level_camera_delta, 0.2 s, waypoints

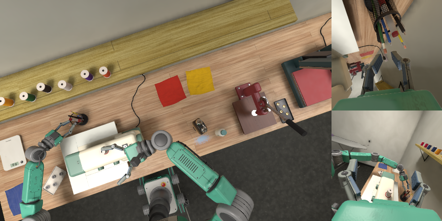R -212 710 -133, -89 7 -44, -45 -5 89, 116. L -550 1064 31, 47 56 68, -73 -18 65, 24. Base. Camera 1241, -1 99 10, 100 1 0

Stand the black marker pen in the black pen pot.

R500500500 L487473478500500500540
